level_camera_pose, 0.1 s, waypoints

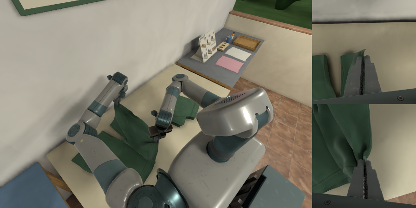R 48 811 410, -9 99 6, 93 6 37, 3. L -235 754 659, -23 96 17, 53 -2 85, 4. Base. Camera 955, 4 75 66, 100 -5 0
R512703353491599506593506537003 L441688415477596517553498585004 B500500500

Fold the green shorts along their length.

R516706358492600506598506520000 L448693423475596516553500585006
